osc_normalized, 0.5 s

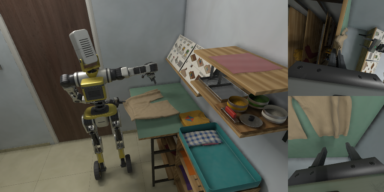R 333 -601 962, 13 -38 -92, 95 31 1, 61. L 270 -239 792, 22 -94 -24, 0 -25 97, 3. Base. Camera -1300 -176 1826, 83 -16 -53, -21 -98 -5

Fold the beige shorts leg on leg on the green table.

[-0.091, -0.054, -0.004, -0.002, -0.003, -0.029, -0.10, -0.035, -0.038, 0.001, 0.000, 0.001, -0.031, 0.91, -0.005, 0.000, 0.025]
